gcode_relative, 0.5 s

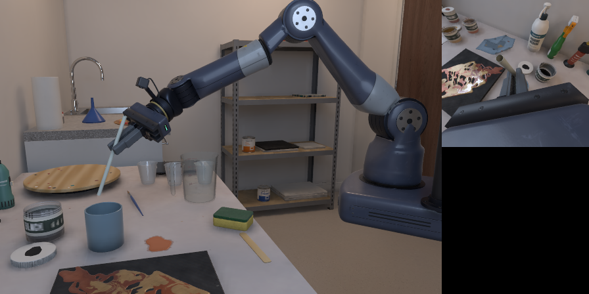R 588 491 234, 25 81 -53, 95 -11 29, 7. Camera -12 1022 390, 51 -84 -20, -86 -52 -1

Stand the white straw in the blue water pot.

G91 G1 X-4.7 Y0.6 Z-24.2 A0.0 B0.0 C0.0 S4.5
